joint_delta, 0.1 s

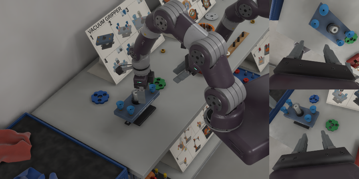R joints -21 30 58 69 122 29 28, 499 77 154, 39 59 -71, 83 -55 -1, 47. L joints 13 28 29 93 1 30 -147, 443 278 197, 0 -1 -100, 73 -68 1, 68. Torso joints 869. Base. Camera -716 896 1432, 66 -33 -68, -51 -86 -8

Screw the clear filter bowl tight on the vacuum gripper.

done
